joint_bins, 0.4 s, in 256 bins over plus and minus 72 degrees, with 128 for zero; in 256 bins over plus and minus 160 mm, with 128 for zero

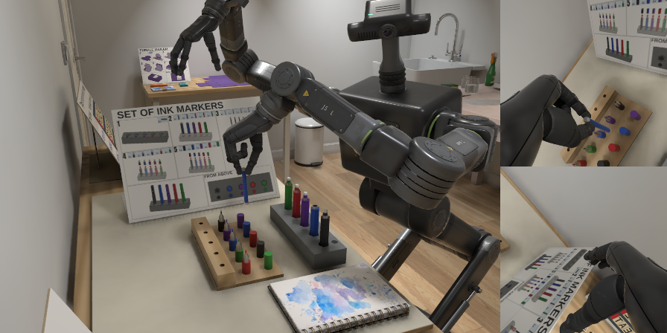R joints 141 62 -74 97 -87 107 -144, 449 -339 373, 0 0 -100, 100 0 0, 96, tips 15 -12 123, 21 106 124, 4 106 125, -13 107 122, -28 104 102. L joints 106 20 -66 98 75 -83 34, 519 -38 194, 1 -1 -100, -73 68 -1, 0, tips 15 -36 124, 16 -54 126, 7 -43 65, -9 -41 57, -21 -40 52. Torso joints 150. Base. Camera 1026 709 536, -54 -77 -35, -81 58 -2

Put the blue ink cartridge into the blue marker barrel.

128 128 128 128 128 128 128 255 128 128 128 128 128 128 128 128 128 128 128 128 128 128 128 134 149 135 157 138 115 150 0 128 128 128 128 128 128 128 127 127 127 127 127 128 127 127 127 128 128 128
